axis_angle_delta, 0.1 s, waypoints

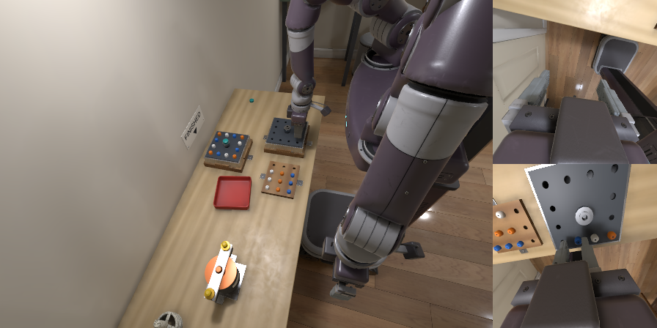R 295 -40 91, 1 0 -100, -2 -100 0, 27. L 137 471 245, 0 1 -100, 0 -100 -1, 94. Base. Camera 226 624 800, 26 -54 -80, -95 -27 -12

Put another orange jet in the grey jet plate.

right position: 0.7 3.5 -0.4; rotation: 0.36 0.91 -0.18 0.6; gripper: 2.7
left position: 0.0 0.0 0.0; rotation: -0.98 0.19 0.03 0.8
base: 0.0 0.0 0.0
